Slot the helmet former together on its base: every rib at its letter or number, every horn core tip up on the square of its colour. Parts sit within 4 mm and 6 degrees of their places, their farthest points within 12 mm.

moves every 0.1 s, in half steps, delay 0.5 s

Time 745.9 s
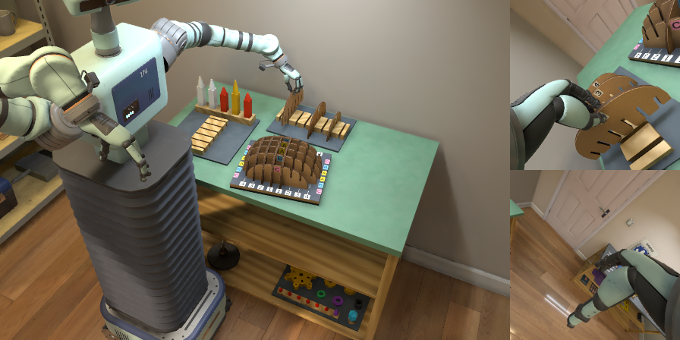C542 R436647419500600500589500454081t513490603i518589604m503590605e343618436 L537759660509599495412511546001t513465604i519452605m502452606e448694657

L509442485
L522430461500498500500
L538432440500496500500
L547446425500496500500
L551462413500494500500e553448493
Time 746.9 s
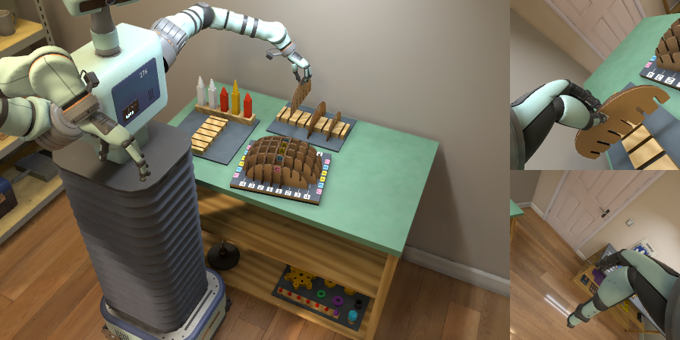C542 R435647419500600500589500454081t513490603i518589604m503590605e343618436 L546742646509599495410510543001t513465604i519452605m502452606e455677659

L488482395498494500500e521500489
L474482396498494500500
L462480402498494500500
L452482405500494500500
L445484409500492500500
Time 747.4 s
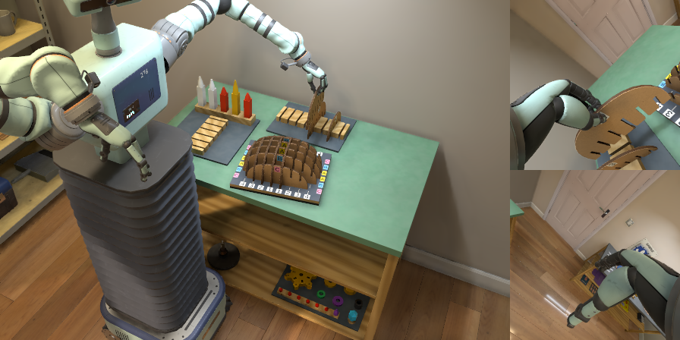C542 R436647419500600500589500454081t513490603i518589604m503590605e343618436 L556737618509599496408510538001t513465604i519452605m502452606e471662652

L443488416498494500500
L444492425498496500500
L455502441498496500500
L468510460
L481518481
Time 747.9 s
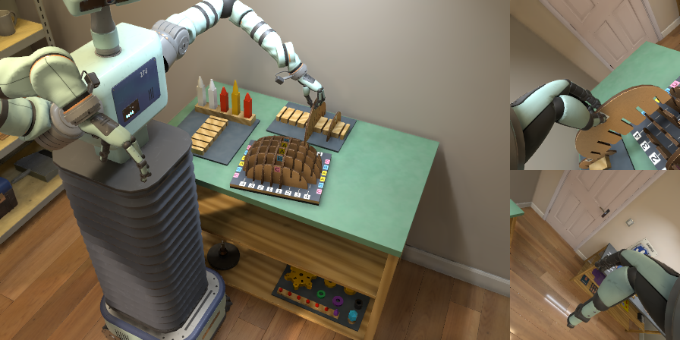C542 R436647419500600500589500454081t513490603i518589604m503590605e343618436 L548734594509599496406510533001t513465604i519452605m502452606e472668652

L492520494
L498512500
hold
hold
hold
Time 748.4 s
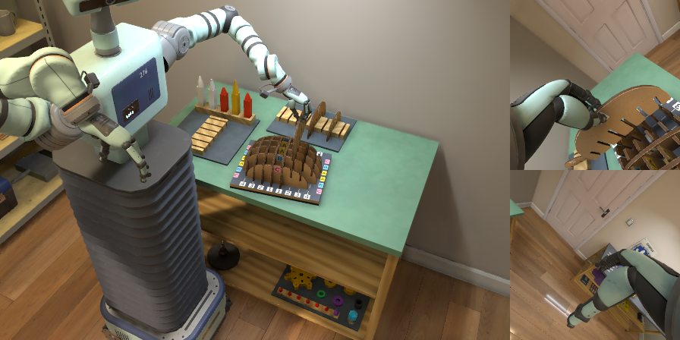C542 R436647419500600500589500454081t513490603i518589604m503590605e343618436 L535734576510599496405511529001t513465604i519452605m502452606e474681649

hold
hold
L498496502
hold
hold
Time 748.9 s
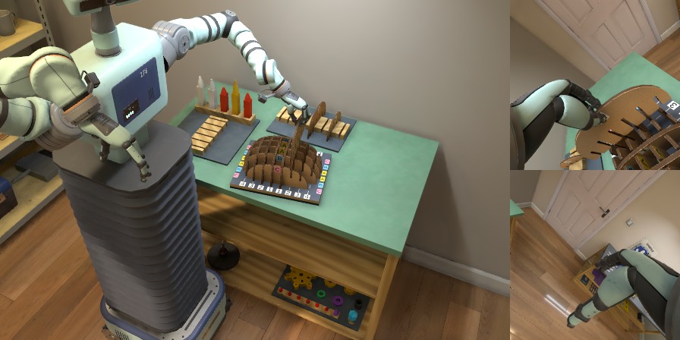C542 R436647419500600500589500454081t513490603i518589604m503590605e343618436 L534737575510599496405511529001t513465604i519452605m502452606e474684649

hold
L500502502
L500508502
L500516502
L498526500
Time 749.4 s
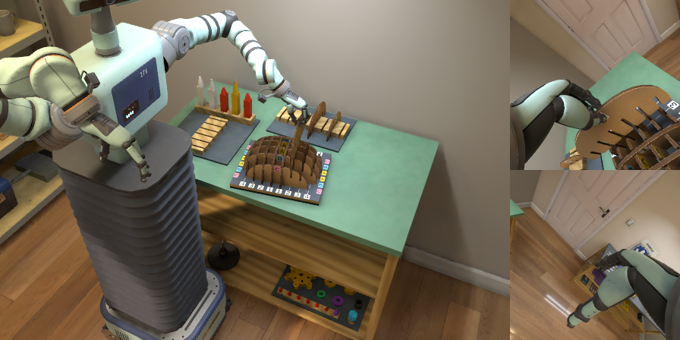C542 R436647419500600500589500454081t513490603i518589604m503590605e343618436 L534737575510599496405511529001t513465604i519452605m502452606e474684649

L498542500
L498554500
L498548502t501495498m502503500
L498536502t501492496m502504499
L500526502t501490495i499509497m502505499
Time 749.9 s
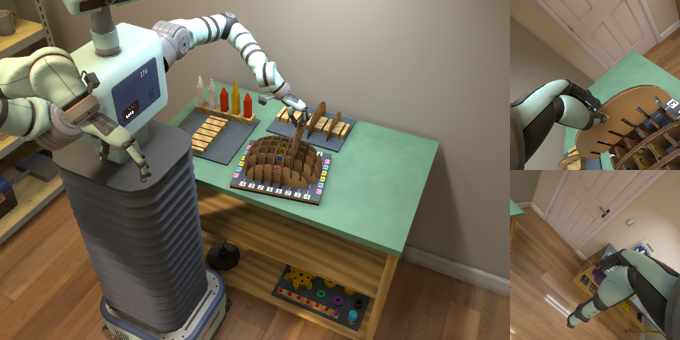C542 R436647419500600500589500454081t513490603i518589604m503590605e343618436 L535741575510599496405511529001t513465604i519452605m502452606e473685649

L500518500t502486494m501506498
L500516500t502482492i499507497m500506497
L498514500
L498508500
hold
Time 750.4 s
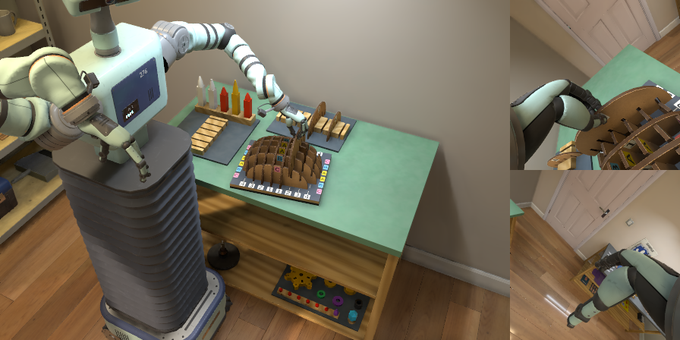C542 R436647419500600500589500454081t513490603i518589604m503590605e343618436 L534752575510599496405511529001t513467604i519454604m504452606e471694647

hold
hold
L500516500500500502500
L500536500500500504500
L500544500502500504500
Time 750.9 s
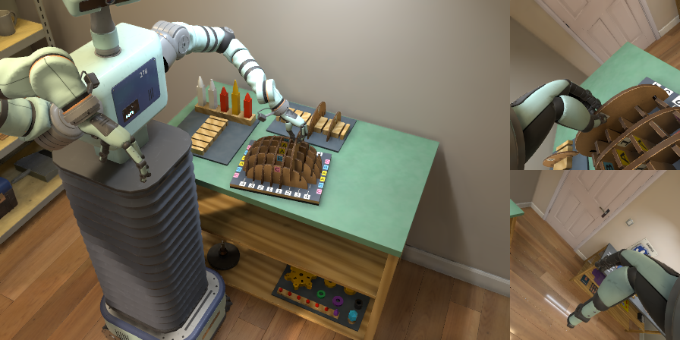C542 R436647419500600500589500454081t513490603i518589604m503590605e343618436 L534756575510599496405511529001t514466604i519453604m504453605e470698646

L500544500502500504500
L498536500t502484493m499502500
L498524502m499502499
Lm499503499
Lt501484493i499507498m499505498
Li499507497m500507497
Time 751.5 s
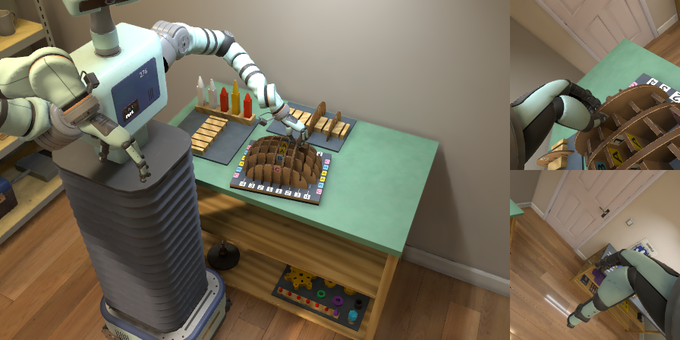C542 R435647419500600500589500454081t513490603i518589604m503590605e343618436 L535762575508600496405509529001t514466603i519453604m504452606e470701644

Li499508497m500508496
Lt502488495i499506498m501503499
L500500500t501496499i500502500m500501500
L502496500t500501500i500499500m500499500
Lt500501500i500498500m500498500
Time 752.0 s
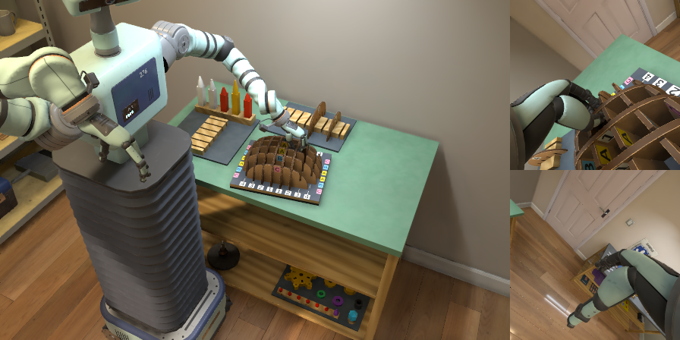C542 R435647419500600500589500454081t513490603i518589604m503590605e343618436 L534767575507600496405508529001t514465603i520452605m503451606e469704643

L502498500t500501500i500498500m500498500
Lt500502499i500497500m500497500
Lt500503499i501496500m499495500
Li501495500
Lm499496500
L500484500i501496500m500497500
L500462500i500497501
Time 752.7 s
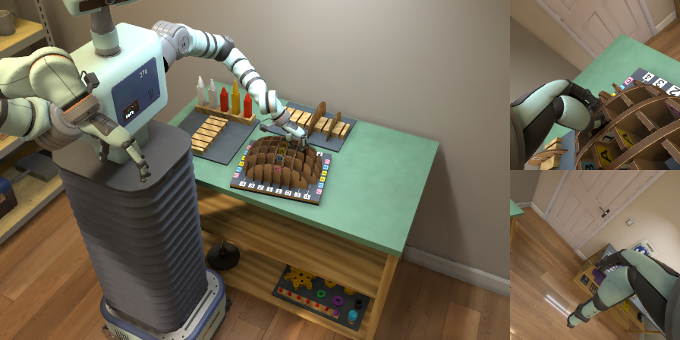C542 R436647419500600500589500454081t513490603i518589604m503590605e343618436 L535767575507600496405508529005t514468604i519450605m503450606e469704643

L508450504i500498501
L521452513t500501501i499501501
L542464527500502500500t499502501i498503500m501501500
L567478544500506500500t499503501m501502500
L583490557500506500500
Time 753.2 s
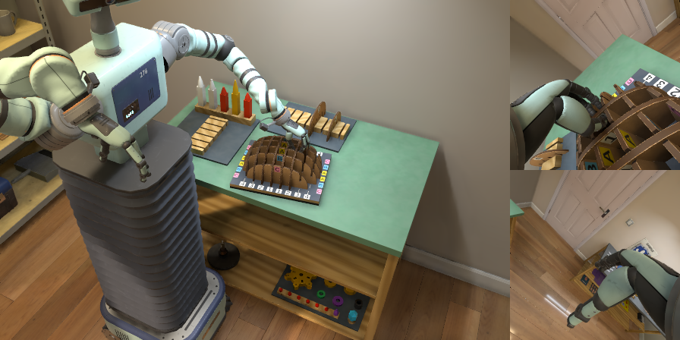C542 R436647419500600500589500454081t513490603i518589604m503590605e343618436 L535763575507600496405508529013t514470603i520445605m502445606e470702643

L586500565500506500500
L580504573500506498500
L571506580500506496500
L559506588500508496500
L542506597502508498500
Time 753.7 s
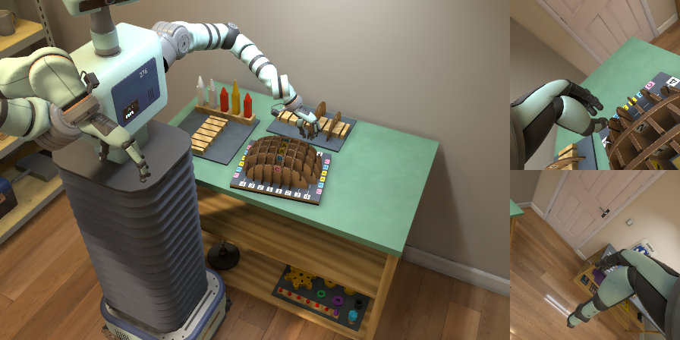C542 R435647419500600500589500454081t513490603i518589604m503590605e343618436 L547756582507600496405507532014t513473604i518447605m503446606e474693645

L524506606502506498500
L505506609500506496500
L492508608500506496500
L480510607500508498500
L472510598
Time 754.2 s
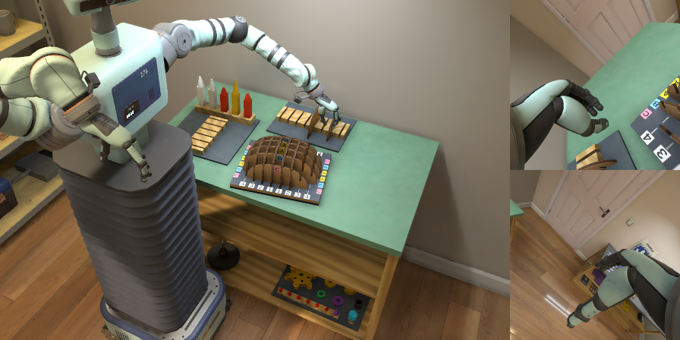C542 R436647419500600500589500454081t513490603i518589604m503590605e343618436 L567758604507600495408509537014t513474604i518447605m503446606e481686643

L471512586502506498500
L476514569
L483514545
L491510523500502500500
L496504508
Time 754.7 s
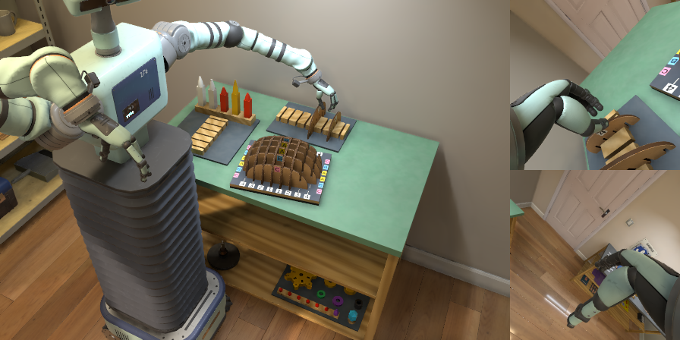C542 R436647419500600500589500454081t513490603i518589604m503590605e343618436 L566761633509599495410510543014t513474604i518447605m503446606e476691645

hold
hold
hold
hold
L498510500
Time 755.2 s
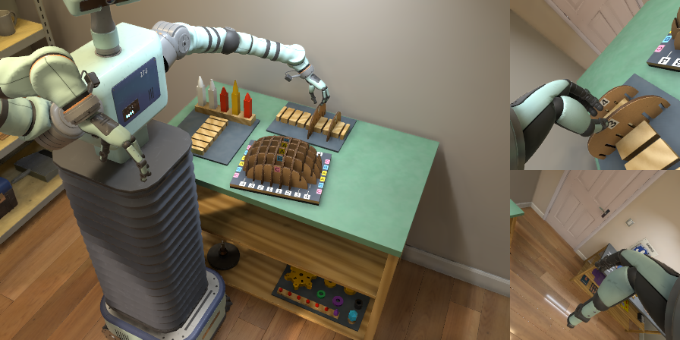C542 R436647419500600500589500454081t513490603i518589604m503590605e343618436 L562765647509599494412511546014t513474604i518447605m503446606e474697644

L500522500
L500526498
L500522498
L498512500
L498502500502500500500
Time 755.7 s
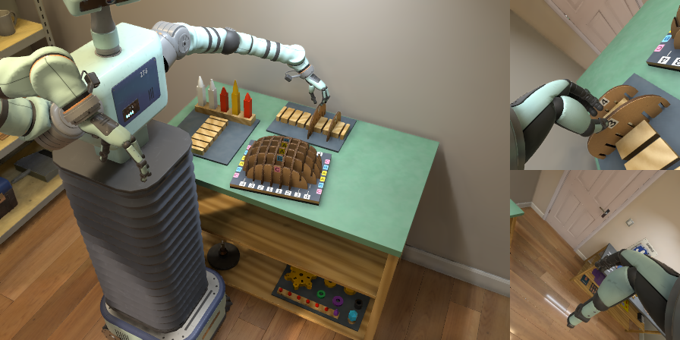C542 R436647419500600500589500454081t513490603i518589604m503590605e343618436 L562766647509599495412511546014t513474604i518447605m503446606e474697644

hold
hold
Lt500496501i500504500m500506500
Lt500492500i500507499m500505500
Lt501491499i500507498m500506499
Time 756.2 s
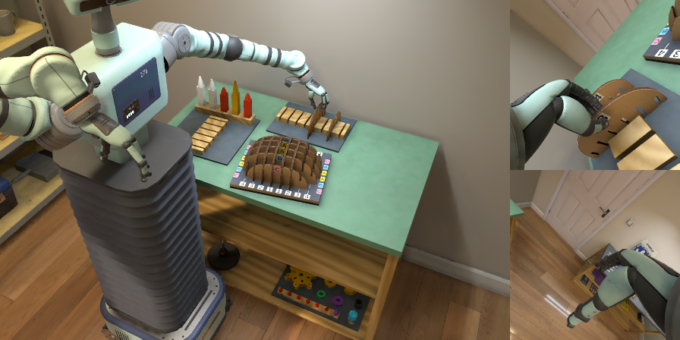C542 R436647419500600500589500454081t513490603i518589604m503590605e343618436 L562772648509599495412511546014t513474604i518447605m503446606e476702639

Lt501491498i499508497
Lt501490497i499508497m500502500
Lt502486496m500503500
Lt502484494i499508497m500504499
Lt502484494m501505499
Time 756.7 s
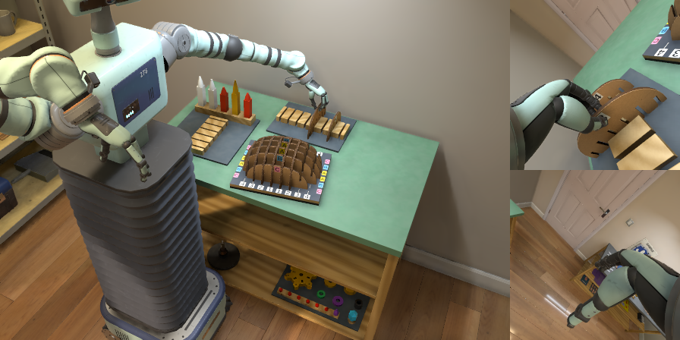C542 R436647419500600500589500454081t513490603i518589604m503590605e343618436 L562772647509599495412510546004t513468604i518452605m503451606e476702639

Lt502483493i499509496m501506498
Lt502482492m501507496
hold
hold
L498482500
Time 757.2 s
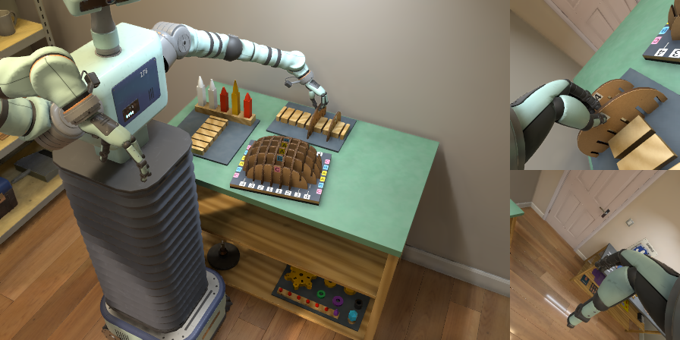C542 R436647419500600500589500454081t513490603i518589604m503590605e343618436 L562772647509599495412510546001t513466604i518452604m503452606e476702639

L498466500
L498456500
L498452498
L498456498
L498464498
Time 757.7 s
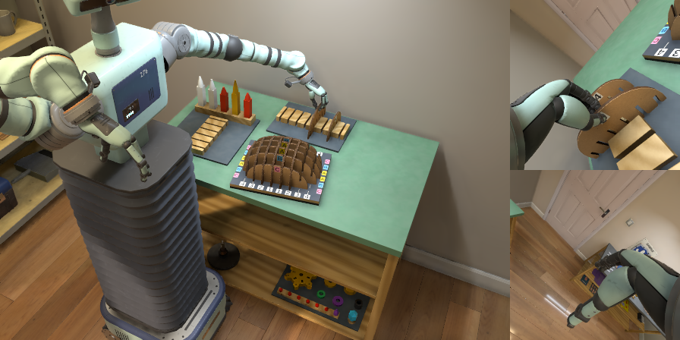C542 R436647419500600500589500454081t513490603i518589604m503590605e343618436 L562771647509599495412510546001t513465604i518452604m504452606e476701640

L498478500
hold
hold
hold
L500470492
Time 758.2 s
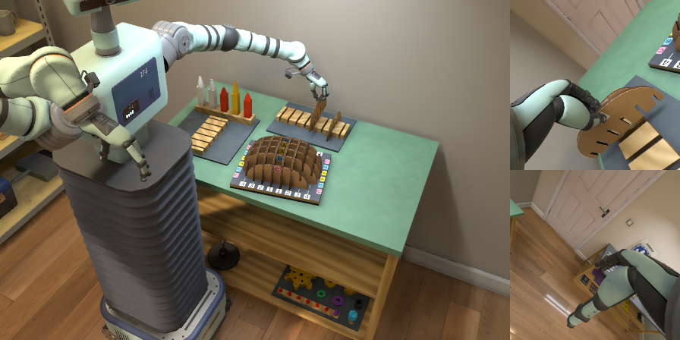C542 R436647419500600500589500454081t513490603i518589604m503590605e343618436 L562761647509599496412510546001t513465604i518452604m504452606e472694646

L501442480
L503432456500498500500e492434526
L506434432500496500500
L505448412500496500500
L506460400498494500500
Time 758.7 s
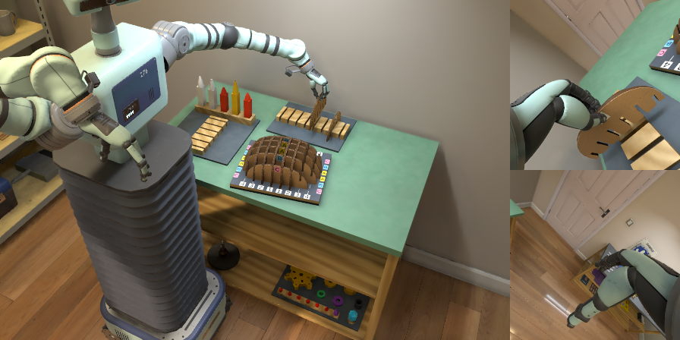C542 R436647419500600500589500454081t513490603i518589604m503590605e343618436 L562759647509599495412510546001t513465604i518452604m504452606e472694646

L500472396498494500500
L494476395498496500500
L486478395498496500500
L476478396498494502500
L466478400498494502500
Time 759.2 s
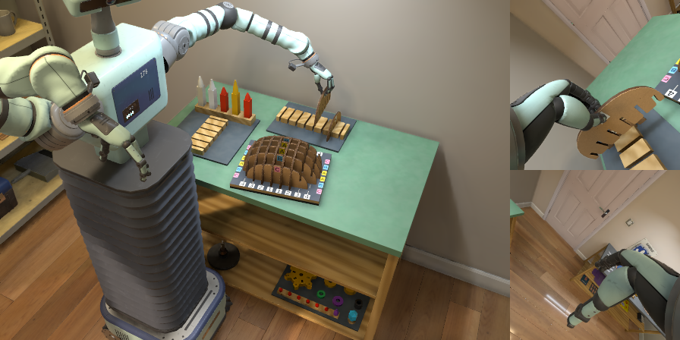C542 R436647419500600500589500454081t513490603i518589604m503590605e343618436 L564743628509599496410510542001t513465604i518452604m504452606e473674651

L458478403498494500500
L451478409500494500500
L447480413500494500500
L447490419498494500500
L450498429498494500500
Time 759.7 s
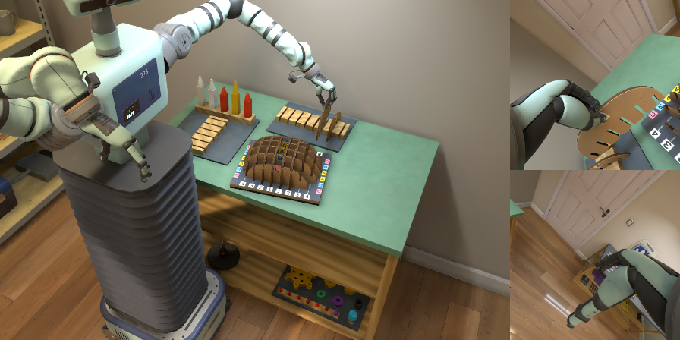C542 R436647419500600500589500454081t513490603i518589604m503590605e343618436 L559738600509600496408510538001t513465604i518452604m504452606e478666648

L463512448
L478524469
L489526487
L494522498
hold
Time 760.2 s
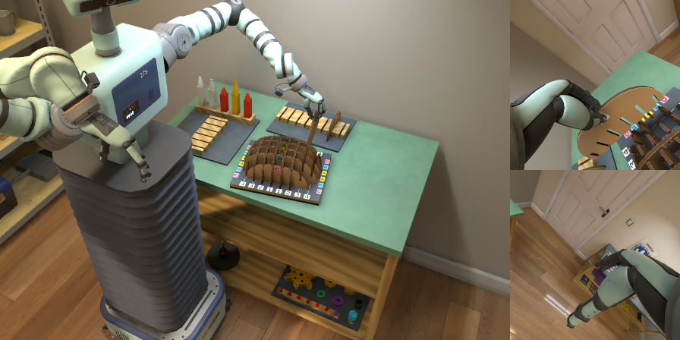C542 R436647419500600500589500454081t513490603i518589604m503590605e343618436 L545736577510599496406510533001t513465604i518452604m504452606e480674646

L498502502
hold
L498496500
hold
L500500500
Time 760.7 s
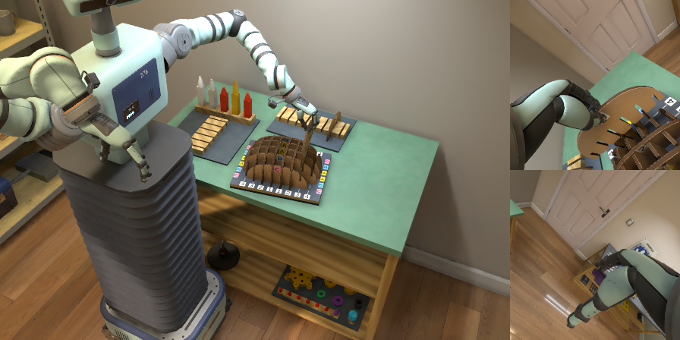C542 R436647419500600500589500454081t513490603i518589604m503590605e343618436 L542742573509599496406510532001t513465604i518452604m504452606e481681645

L500508500
L498516500
L498524500
L500536502
L498546502
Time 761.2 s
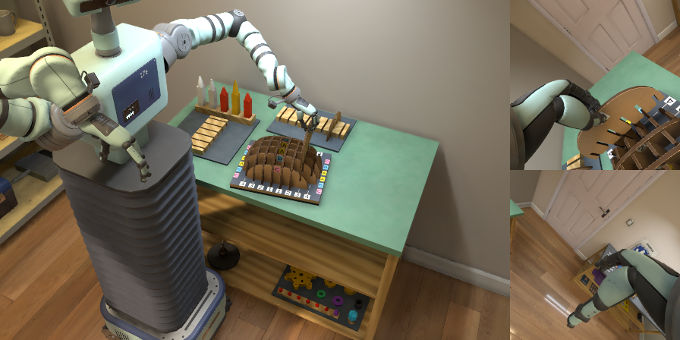C542 R436647419500600500589500454081t513490603i518589604m503590605e343618436 L542742573509599496406510532001t513465604i518452604m504452606e481681645

L498542500t500496499m499502500
L498534502t500494497
L500526504t501491496m499503499
L500520502t501486494m499504498
L500516500t502483493m500504498
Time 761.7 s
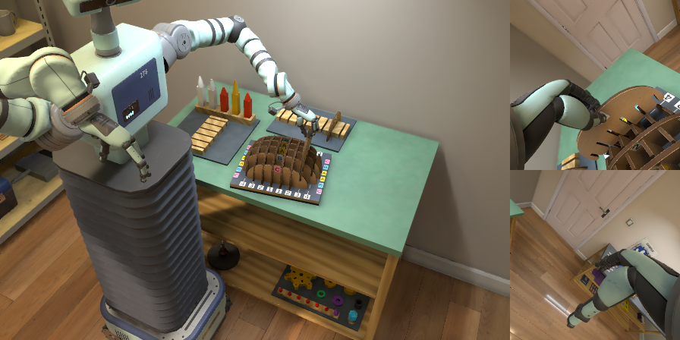C542 R436647419500600500589500454081t513490603i518589604m503590605e343618436 L543749572509599496406510532000t513465604i518452604m504452605e480686644

L498516502m500505498
L498516502500500502500
hold
hold
hold
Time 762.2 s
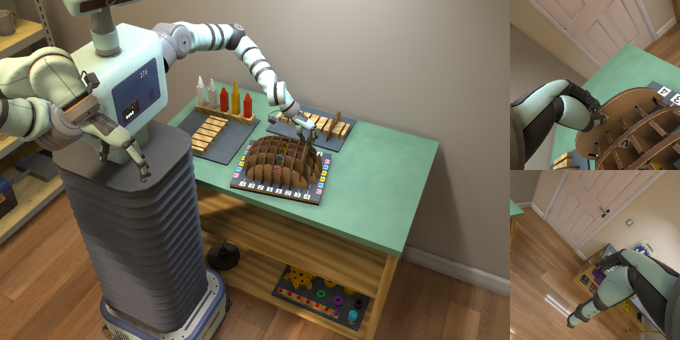C542 R436647419500600500589500454081t513490603i518589604m503590605e343618436 L543757572510599496406510532001t513466604i518453604m502453605e479693642

L498504496
L496496492
L500496496
L502498504
L503500510
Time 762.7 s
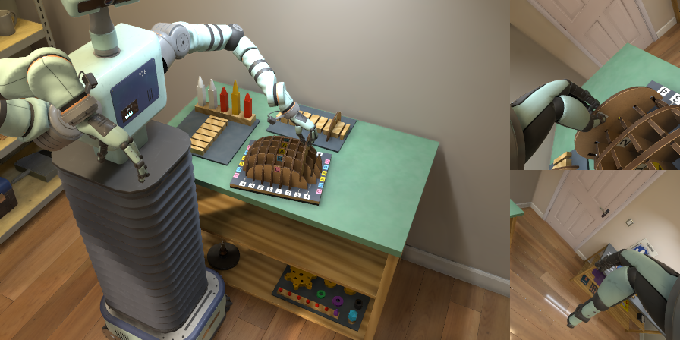C542 R435647419500600500589500454081t513490603i518589604m503590605e343618436 L543757573510599496406511532000t513465603i518452604m502452605e479693642

L503500512
L500500506
L498502498
L498510496
L498516496
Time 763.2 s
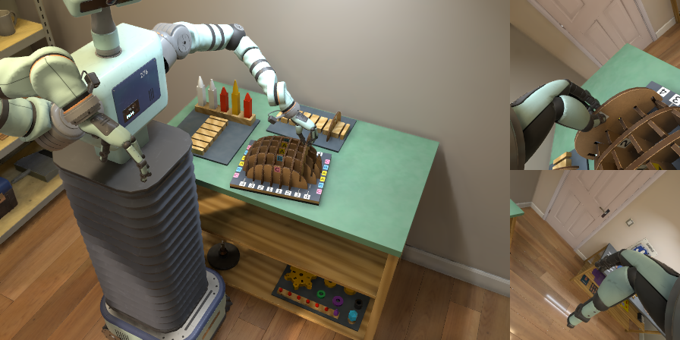C542 R436647419500600500589500454081t513490603i518589604m503590605e343618436 L543757573509600496406510532001t513465604i518452604m502452606e479692642

L498516498
hold
hold
hold
L496506492
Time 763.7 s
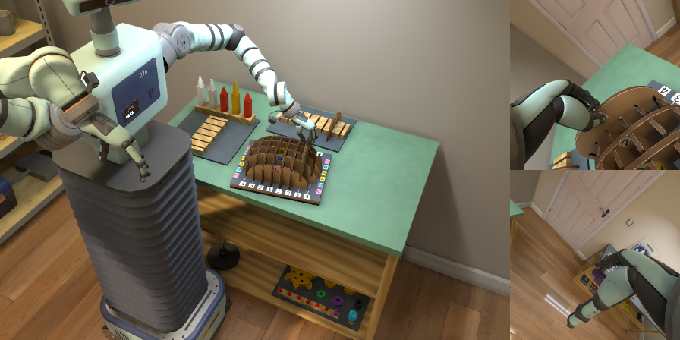C542 R435647419500600500589500454081t513490603i518589604m503590605e343618436 L543757573509599496406510532000t512465603i518452604m502452606e479693642

L495498488
L500498496
L506496506
L503496512
L501498514
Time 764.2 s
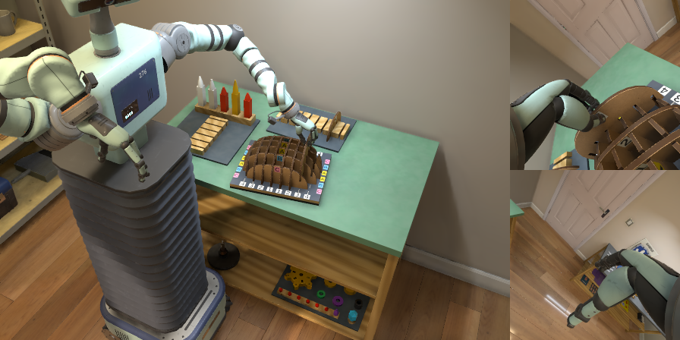C542 R435647419500600500589500454081t513490603i518589604m503590605e343618436 L543757573510599496406510532000t512465603i517452604m502452606e479693642

L498498506
L496500498
L498508496
L498514496
L498510498
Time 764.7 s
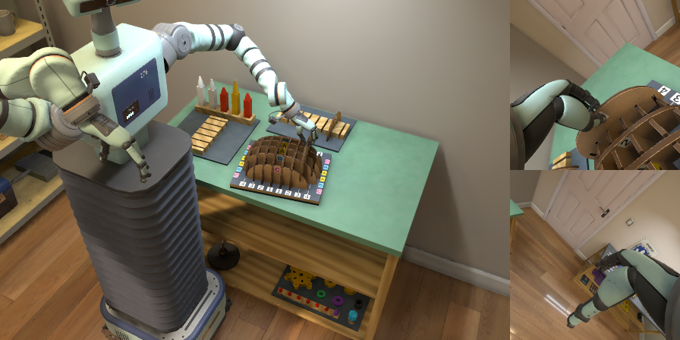C542 R435647419500600500589500454081t513490603i518589604m503590605e343618436 L543758573509600496406510532001t513465603i518452604m502452606e479693642

hold
hold
hold
L500514502502500504500
L502530500503500510500
